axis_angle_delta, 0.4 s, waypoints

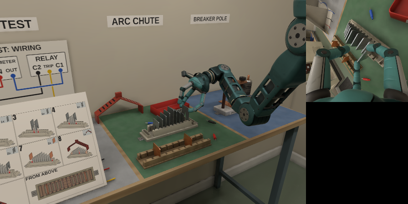R 489 -48 979, 26 65 -72, -28 -66 -70, 51, tips 0 -30 150, 32 18 152, -30 17 152. Base. Camera 41 744 1361, 57 -73 -38, -79 -62 -1

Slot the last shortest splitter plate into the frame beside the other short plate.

position: 1.2 -0.5 -0.3; rotation: -0.79 -0.36 -0.49 0.5; gripper: 3.6; thumb: 0.0 0.0 0.0; index: -0.9 -0.6 -0.3; middle: 0.9 -0.6 -0.3
base: 0.0 0.0 0.0
